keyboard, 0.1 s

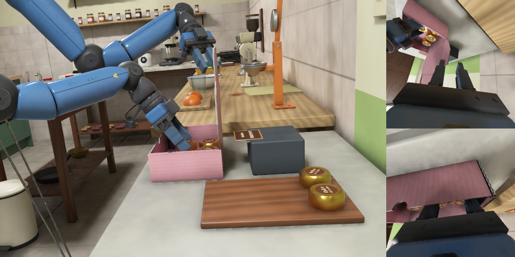R -44 260 881, 56 83 -5, 8 0 100, 55. L 40 80 1023, 30 71 -64, 90 0 43, 29. Base. Camera 293, -2 25 97, 100 9 0

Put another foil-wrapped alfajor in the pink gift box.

R> z15
